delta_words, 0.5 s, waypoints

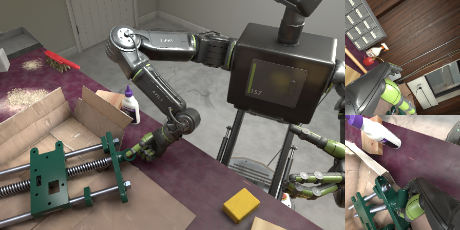R -136 710 595, -88 27 -40, 1 84 55, 23, tips 9 22 124, 16 73 124, 6 45 62, -10 42 56, -22 42 51. L 222 409 343, -95 -16 27, 28 -8 96, 96, tips 15 12 123, 21 -106 124, 4 -106 125, -13 -107 122, -28 -104 102. Camera 760, 0 68 74, 100 0 0

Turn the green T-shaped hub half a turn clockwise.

R right 5 down 1 away 3 tipnear 26 cw 18 tipright 6 close 13t519540484i503470491m500500500r500500500l500500500 L right 2 near 1 tipaway 0
